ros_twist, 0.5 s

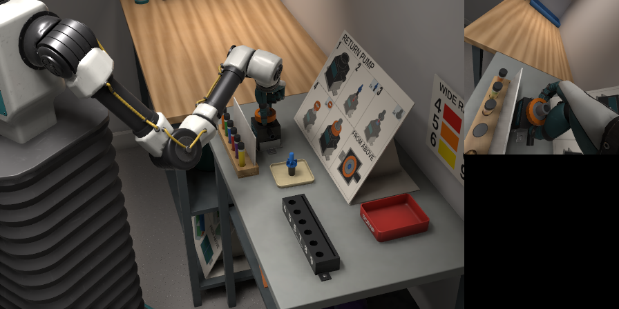R 512 -325 100, 0 0 -100, 87 50 -1, 62, tips 15 8 124, 23 85 125, 6 85 125, -10 40 61, -22 40 55. Base. Camera -807 -1240 1098, 64 51 -58, 59 -81 -6

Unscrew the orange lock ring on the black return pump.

twist: {linear: {x: 0.001, y: 0.000, z: 0.001}, angular: {x: 0.00, y: 0.00, z: -1.91}}
gripper: {position: 0.062}
thumb: {thumb_x: 0.000, thumb_y: 0.000, thumb_z: 0.000}
index: {index_x: 0.000, index_y: 0.000, index_z: 0.000}
middle: {middle_x: 0.000, middle_y: 0.000, middle_z: 0.000}
ring: {ring_x: 0.000, ring_y: 0.000, ring_z: 0.006}
little: {little_x: 0.001, little_y: -0.004, little_z: 0.005}
cmd_vel: {linear: {x: 0.000, y: 0.000}, angular: {z: 0.000}}
